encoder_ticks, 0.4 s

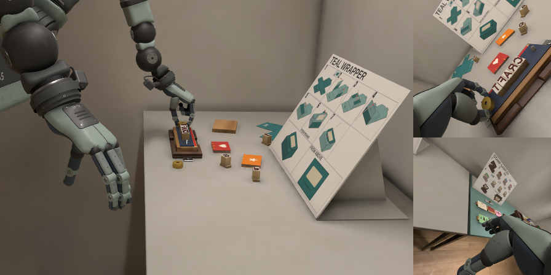R joints 149 65 40 115 69 10 -28, 483 -380 175, 0 0 -100, 94 -34 0, 81, tips 13 -10 103, 18 89 104, 3 90 105, -11 90 102. L joints 146 28 -23 129 -5 25 -22, 421 379 45, -1 0 -100, -96 -27 1, 6, tips 6 -27 104, 22 -54 105, 5 -37 59, -8 -35 52. Torso joints 673. Base. Camera 738 -972 461, -17 93 -31, 98 19 4
3746,2782,2504,3352,2832,2164,1734,81,13,-10,103,18,89,104,3,90,105,-11,90,102,3714,2366,1787,3513,1991,2334,1795,6,6,-27,104,22,-54,105,5,-37,59,-8,-35,52,673,0,0,2048

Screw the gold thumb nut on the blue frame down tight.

3746,2782,2504,3352,2833,2164,1734,81,13,-10,103,18,89,104,3,90,105,-11,90,102,3714,2367,1787,3512,1990,2334,1794,5,-2,-27,104,28,-53,105,5,-37,59,-8,-35,52,673,0,0,2048
